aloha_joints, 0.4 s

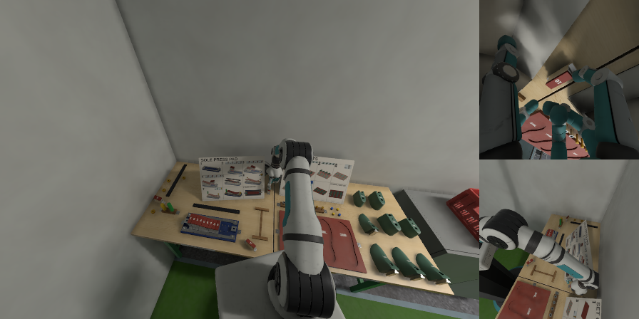R joints 20 66 68 1 57 95, 630 -203 877, -19 8 -98, -43 -90 1, 78, tips 0 -104 141, 45 -15 147, -9 -13 117, 13 -18 90, -45 -14 147. Torso joints 803. Base. Camera 24 167 1754, 70 -16 -69, -23 -97 0
[0.348, 1.150, 1.194, 0.018, 1.003, 1.656, 0.49, 0.000, -0.104, 0.141, 0.045, -0.015, 0.147, -0.009, -0.013, 0.117, 0.013, -0.018, 0.090, -0.045, -0.014, 0.147, 0.803, 0.000, 0.000, 0.000]

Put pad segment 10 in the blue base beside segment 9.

[0.348, 1.211, 1.156, 0.018, 0.980, 1.656, 0.54, 0.000, -0.112, 0.135, 0.045, -0.015, 0.147, -0.010, -0.014, 0.113, 0.012, -0.017, 0.093, -0.045, -0.014, 0.146, 0.803, 0.000, 0.000, 0.000]
